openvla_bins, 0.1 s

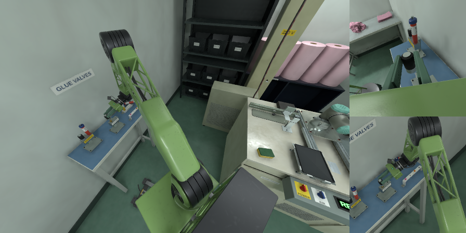R -543 -1 917, -60 77 -22, -77 -48 42, 28. Base. Camera 877, 0 -69 -73

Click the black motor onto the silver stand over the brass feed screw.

125 127 136 118 131 142 42 128 128 128
